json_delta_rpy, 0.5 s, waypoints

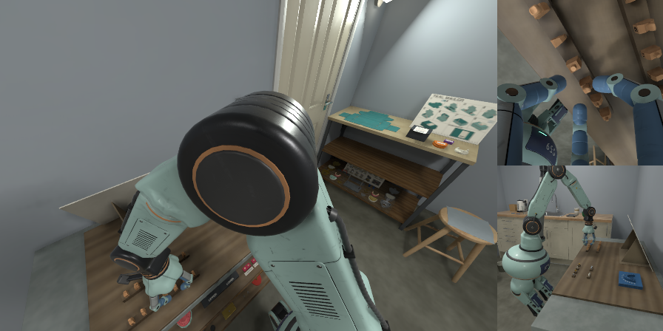R 312 218 56, -1 0 -100, 50 -86 -1, 35, tips 0 -26 146, 22 12 146, -22 12 146. Base. Camera 41 154 650, 60 -51 -61, -64 -77 0

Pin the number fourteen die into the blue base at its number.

{"arm": {"position": {"x": -0.1, "y": -0.3, "z": -15.4}, "rotation": {"roll": 0.0, "pitch": -0.1, "yaw": 0.2}, "grip": 0.28, "thumb": {"thumb_x": 0.0, "thumb_y": -1.4, "thumb_z": 0.5}, "index": {"index_x": 3.0, "index_y": 1.6, "index_z": 0.8}, "middle": {"middle_x": -3.1, "middle_y": 1.6, "middle_z": 0.8}}, "base": {"forward": -0.2, "left": 0.1, "turn_left": 0.0}}
